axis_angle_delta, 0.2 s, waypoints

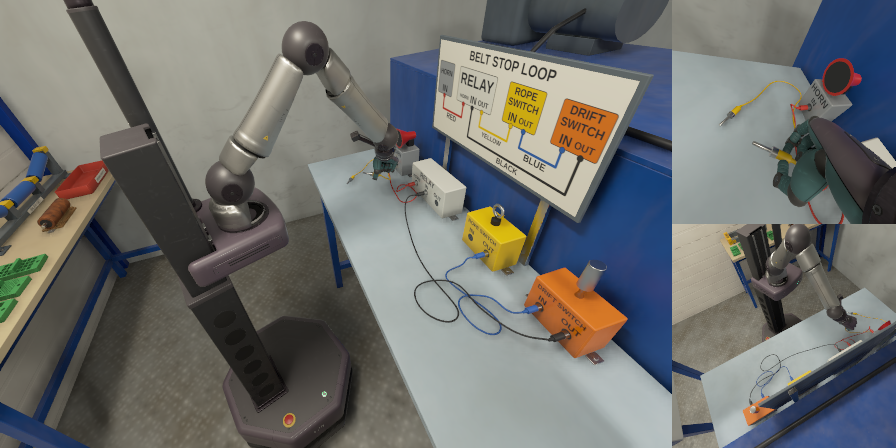R 567 56 68, -19 15 -97, 83 55 -7, 1, tips 18 35 105, 19 57 107, 7 45 63, -10 43 56, -22 41 51. Base. Camera -45 -710 652, 37 69 -62, 83 -55 -11

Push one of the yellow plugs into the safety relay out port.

position: -0.5 -3.2 0.3; rotation: 0.10 0.01 -1.00 23.9; gripper: 0.0; thumb: 0.2 1.5 -0.8; index: 0.3 -1.4 -0.9; middle: 0.0 0.0 0.0; ring: 0.0 -0.1 0.0; little: 0.1 0.0 0.1
base: 0.0 0.0 0.0
